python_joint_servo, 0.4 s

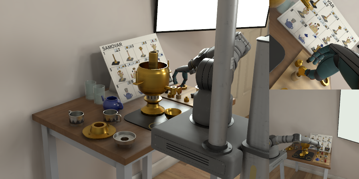R joints -99 -76 -129 64 -5 29 -69, 504 -406 87, 21 0 -98, 98 0 21, 24, tips 13 21 104, 20 57 105, 5 58 105. Torso joints 565. Base. Camera -587 1065 730, 64 -68 -35, -73 -68 -1
arm.servo_j([-1.730, -1.325, -2.256, 1.112, -0.080, 0.504, -1.207])
arm.gripper.move(0.024)
arm.move_thumb(0.013, 0.021, 0.104)
arm.move_index(0.020, 0.057, 0.105)
arm.move_middle(0.005, 0.058, 0.105)
torso.move(0.565)
base.move(0.000, 0.000, 0.000)

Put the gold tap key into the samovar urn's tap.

arm.servo_j([-1.744, -1.382, -2.257, 1.077, -0.097, 0.497, -1.237])
arm.move_middle(0.005, 0.057, 0.106)
